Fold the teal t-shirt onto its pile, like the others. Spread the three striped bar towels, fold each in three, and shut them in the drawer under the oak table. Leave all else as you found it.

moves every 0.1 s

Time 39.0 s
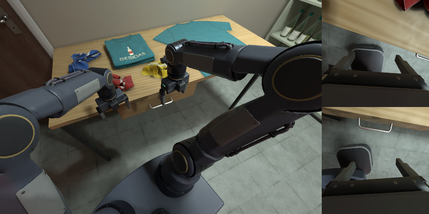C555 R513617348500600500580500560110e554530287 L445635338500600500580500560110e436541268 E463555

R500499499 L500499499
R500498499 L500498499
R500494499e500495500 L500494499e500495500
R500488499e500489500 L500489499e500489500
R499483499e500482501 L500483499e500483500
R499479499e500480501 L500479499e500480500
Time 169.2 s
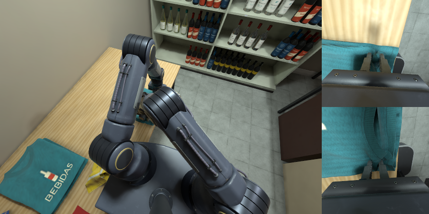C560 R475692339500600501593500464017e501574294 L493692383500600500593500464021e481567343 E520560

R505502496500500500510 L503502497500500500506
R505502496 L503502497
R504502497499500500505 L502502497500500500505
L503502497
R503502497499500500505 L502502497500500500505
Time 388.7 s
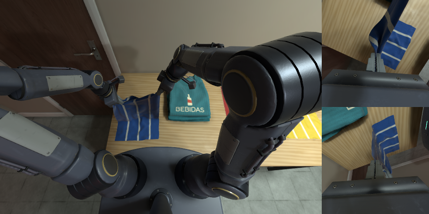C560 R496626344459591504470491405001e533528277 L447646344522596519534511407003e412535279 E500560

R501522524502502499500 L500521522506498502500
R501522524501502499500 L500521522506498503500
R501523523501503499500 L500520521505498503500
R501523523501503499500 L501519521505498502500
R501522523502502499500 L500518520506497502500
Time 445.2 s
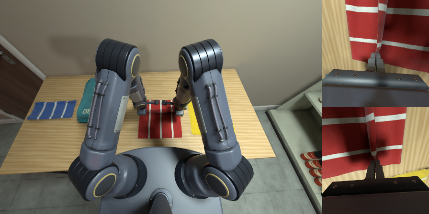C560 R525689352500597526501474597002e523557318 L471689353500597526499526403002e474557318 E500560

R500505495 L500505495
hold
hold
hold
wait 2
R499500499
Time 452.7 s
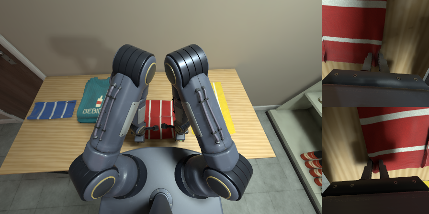C560 R524694312500600504501496600017e515558315 L471694310500600504499504400017e482559316 E500560

R500501498499500500500 L500501499499500500500
R500502499498500500494 L500502499498500500493
R500502500498499500494 L500502500498500500493
R500503501498499500495 L500502501499500500495
R500503502499500500500 L500502502
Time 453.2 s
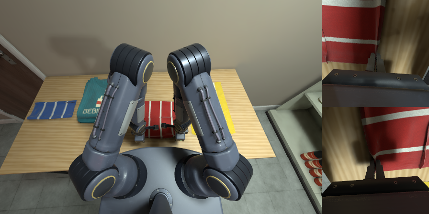C560 R524694312500600502501498600004e517558316 L471694310500600502499502400003e480558317 E500560

R500503503 L500502503
R500503503 L500502503
R500503503 L500502503
hold
hold
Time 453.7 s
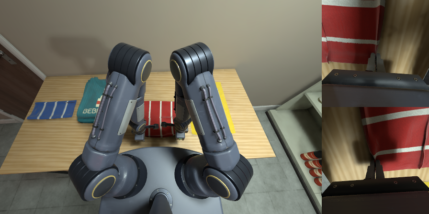C560 R524694314500600501501499600002e518558317 L471694312500600502499502400002e479558317 E500560

hold
hold
hold
hold
hold
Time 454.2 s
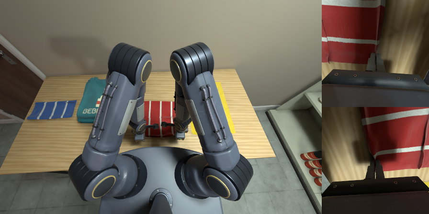C560 R524694314500600502501498600002e518558317 L471694312500600502499502400002e479558317 E500560

hold
hold
hold
hold
hold
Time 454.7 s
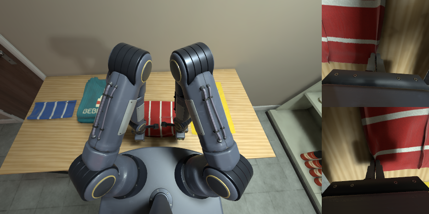C560 R524694314500600502501498600002e518558317 L471694312500600502499502400002e479558317 E500560

hold
hold
hold
hold
hold
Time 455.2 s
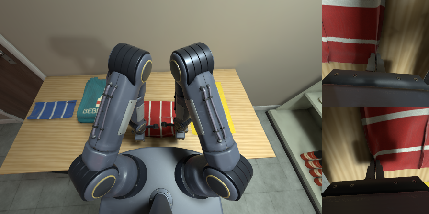C560 R524694314500600502501498600002e518558317 L471694312500600502499502400002e479558317 E500560

hold
hold
hold
hold
R500498500 L500498500
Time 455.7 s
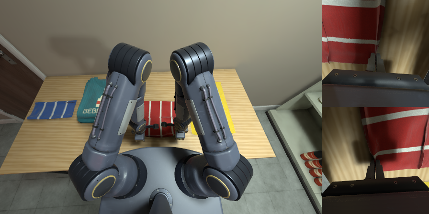C560 R524694314500600502501498600002e518558317 L471694312500600502499502400002e479558317 E500560

R501494500 L500493501
R501487501 L499487502
R500481502 L499480503499500500500
R500477506499500500500 L499477506
R500476509498500500500 L500476509498500500500
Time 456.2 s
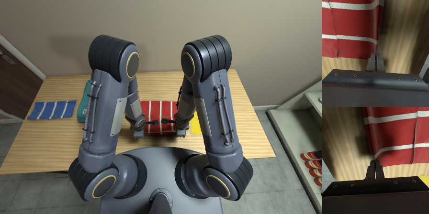C560 R524686316500600501501499600002e525550313 L471686314500600501499501400002e472550313 E500560

R500476512497500500500 L500476512497500500500
R500478513497500500500 L500477513496500500500
R501480515497500500500 L500480515497500500500
R501482516497500500500 L500482517497500500500
R501484518496500500500 L501484519497500500500
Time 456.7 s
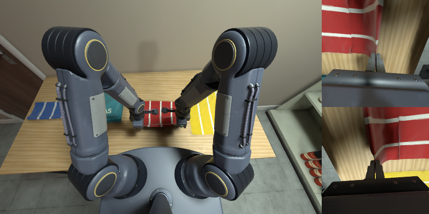C560 R524675323500600495501505600002e541543309 L471675322500600495499495400002e456542308 E500560

R500485521496500500500 L500485522496500500500
R500488523497500500500 L500488523496500500500
R500491523497500500500 L500492524497500500500
R500496523496500500500 L500496524497500500500
R501499524496500500500 L501499525496500500500
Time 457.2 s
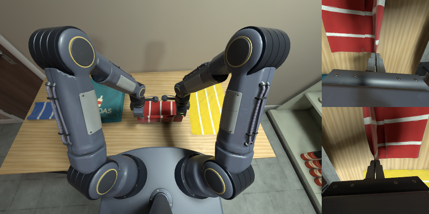C560 R524671335500599488501512599002e549544311 L471671334500599489499489401002e448543310 E500560

R501501524496500500500 L501500525496500500500
R500500524496500500500 L500501525496500500500
R500501523496500500500 L500501524496500500500
R500502524497500500500 L500502523496500501500
R500505522497500500500 L500505523497500501500
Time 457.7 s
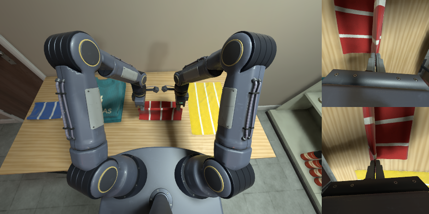C560 R525672348500598482501518598002e551551318 L471672347500598481499481402002e447550317 E500560

R501509522497500500500 L500509523497500500500
R501513521497500500500 L500513521497500500500
R500515520497500500500 L501515520497500500500
R500516518497500500500 L501516519497500500500
R500517518497500500500 L500517519497500500500
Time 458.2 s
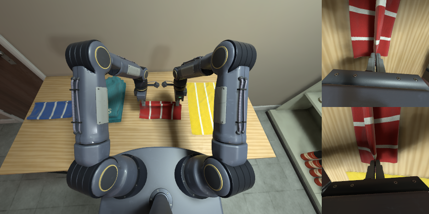C560 R525679359500597476501524597002e550562327 L471679358500597475499475403002e448561326 E500560

R500517517497500500500 L500517518497500500500
R500518515497500500500 L500518516497500500500
R500518513498500500500 L500518514498500500500
R500517511498500500500 L500517512499500500500
R501514509 L500513509499500500500
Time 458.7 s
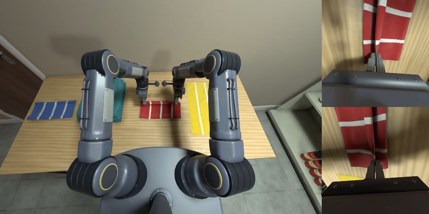C560 R525688366500596471501529596002e548574333 L471688366500596471499471404002e450574333 E500560

R501510505499500500500 L500510505499500500500
R500504502 L500505502
R500501500
hold
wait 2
R500500501500500500524 L500500500500500500524
